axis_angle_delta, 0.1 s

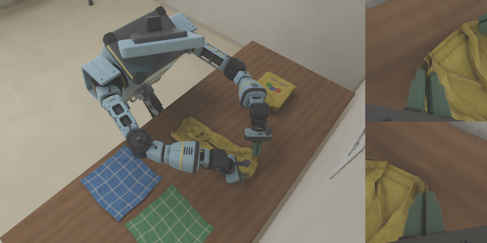R 757 -85 846, 44 46 -77, 73 -68 2, 3. L 740 54 843, 44 -45 -77, -73 -69 -1, 6. Base. Camera 879 -669 1903, -39 47 -79, 74 67 4

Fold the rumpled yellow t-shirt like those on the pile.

right position: -2.0 -0.1 3.3; rotation: -0.46 -0.05 0.89 3.2; gripper: 0.0
left position: -1.9 -0.2 3.2; rotation: 0.49 0.06 -0.87 3.4; gripper: 0.7
